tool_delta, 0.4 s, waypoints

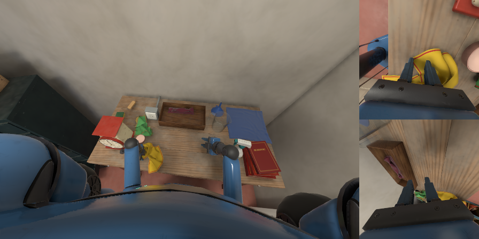R 157 719 309, -36 74 56, -10 57 -82, 30. L -269 860 257, 0 100 -1, 8 1 100, 30. Base. Camera 879, 0 83 56, 100 0 0

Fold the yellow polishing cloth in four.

R500500500 L500500504500500500500
